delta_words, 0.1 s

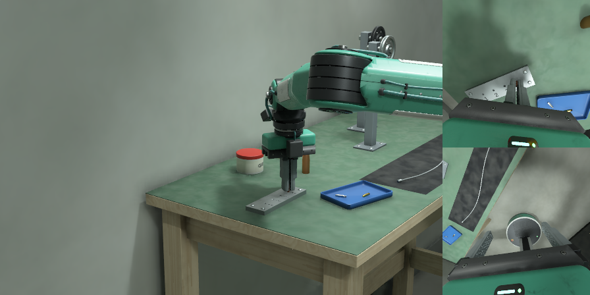R 763 288 1724, 0 100 0, 99 0 11, 110. L 143 572 1566, 0 100 -1, 96 0 29, 4. Camera 599, 0 29 96, 100 1 0

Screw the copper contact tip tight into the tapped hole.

R right 0 tipaway 0 L left 1 tipaway 0
